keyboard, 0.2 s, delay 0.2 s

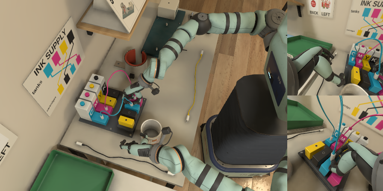R -52 872 462, -3 93 -37, -100 0 7, 1, tips 15 29 90, 15 48 91, 6 38 53. L -42 806 291, -29 60 75, 93 1 36, 36, tips 13 -5 98, 13 -71 95, 5 -37 62. Base. Camera 1739, 0 87 50, 100 0 0

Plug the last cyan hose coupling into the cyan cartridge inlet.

R> x1 L> a4 f3 w41 e7 l1 x21 thumb 1 -7 0 index 1 1 0
